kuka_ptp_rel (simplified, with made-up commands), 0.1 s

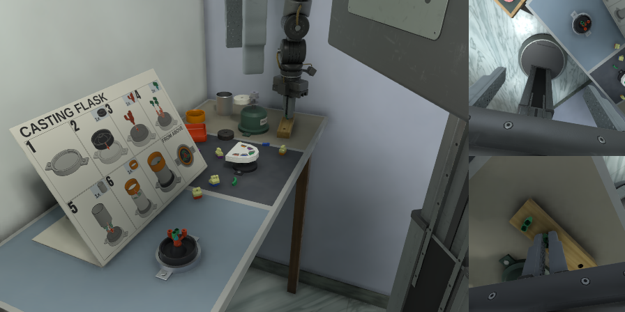R joints 59 99 -145 93 -4 1 -132, 33 -678 42, 0 0 -100, -57 82 0, 7. L joints 126 3 -94 131 -63 25 -137, 315 27 424, 0 0 -100, 0 -100 0, 110. Torso joints 925. Base. Camera 391 451 519, -13 -87 -48, -99 16 -1

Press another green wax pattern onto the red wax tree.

R: PTP_REL {A1 0.00, A2 0.03, A3 -0.03, A4 0.03, A5 0.05, A6 -0.02, A7 -0.02}
R: GRIP(6.6)
L: PTP_REL {A1 0.02, A2 0.01, A3 0.04, A4 0.08, A5 0.02, A6 -0.01, A7 0.09}
